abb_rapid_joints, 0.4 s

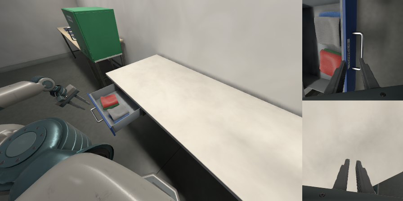R joints 128 62 -124 111 -74 85 -83, 527 -402 1002, 0 0 -100, -82 -58 0, 18. L joints 95 124 -105 113 91 -62 -110, 271 685 835, 35 -6 -94, -93 12 -35, 35. Torso joints 646. Base. Head 32 46. Camera 120 44 1372, 59 37 -72, 53 -85 0
T_ROB_R: MoveAbsJ [127.8,62.5,-124.0,110.8,-74.3,84.6,-82.8], vmax, fine, tool0;
T_ROB_R: g_MoveTo 17.8;
T_ROB_L: MoveAbsJ [95.2,124.0,-105.3,113.3,90.7,-61.7,-109.7], vmax, fine, tool0;
T_ROB_L: g_MoveTo 34.9;
Set_torso [646.0];
Set_base [0.0,0.0,0.0];
Set_head [32.0,45.9];

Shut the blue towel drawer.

T_ROB_R: MoveAbsJ [128.1,62.4,-123.8,110.7,-74.1,84.9,-82.9], vmax, fine, tool0;
T_ROB_L: MoveAbsJ [97.4,124.1,-112.8,109.7,92.4,-56.5,-123.1], vmax, fine, tool0;
Set_torso [643.2];
